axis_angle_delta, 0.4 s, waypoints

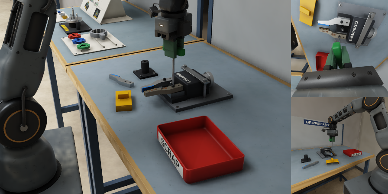R 488 160 166, 0 1 -100, 88 47 0, 15. Base. Camera 177 -724 509, 22 86 -46, 96 -26 -3

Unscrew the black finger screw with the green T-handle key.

position: -0.2 0.1 0.0; rotation: 0.01 0.00 -1.00 55.0; gripper: 0.0
base: 0.0 0.0 0.0
